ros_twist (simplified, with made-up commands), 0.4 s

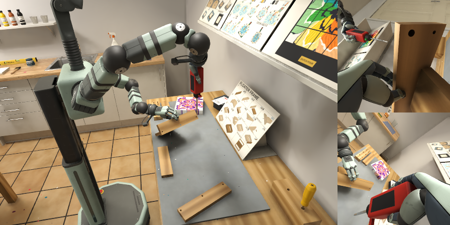R 515 -352 473, 5 5 -100, 34 94 7, 32, tips -6 17 100, 19 57 105, 6 65 106, -12 61 102. L 480 -184 191, 76 -32 -57, -26 66 -71, 12, tips 12 -26 104, 18 -49 106, 4 -51 105, -10 -43 100. Base. Camera 185 -1081 816, 24 82 -53, 95 -32 -7

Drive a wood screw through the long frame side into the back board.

right_twist: {linear: {x: -0.001, y: 0.002, z: 0.000}, angular: {x: 0.00, y: 0.00, z: 0.00}}
right_gripper: {position: 0.017}
right_thumb: {thumb_x: 0.000, thumb_y: 0.000, thumb_z: 0.000}
right_index: {index_x: 0.000, index_y: 0.000, index_z: 0.000}
right_middle: {middle_x: 0.000, middle_y: 0.000, middle_z: 0.000}
right_ring: {ring_x: 0.000, ring_y: 0.000, ring_z: 0.000}
left_twist: {linear: {x: -0.001, y: 0.000, z: 0.000}, angular: {x: 0.00, y: 0.00, z: 0.00}}
left_gripper: {position: 0.000}
left_thumb: {thumb_x: 0.000, thumb_y: 0.000, thumb_z: 0.000}
left_index: {index_x: 0.000, index_y: 0.000, index_z: 0.000}
left_middle: {middle_x: 0.000, middle_y: 0.000, middle_z: 0.000}
left_ring: {ring_x: 0.000, ring_y: 0.000, ring_z: 0.000}
cmd_vel: {linear: {x: 0.000, y: 0.000}, angular: {z: 0.000}}
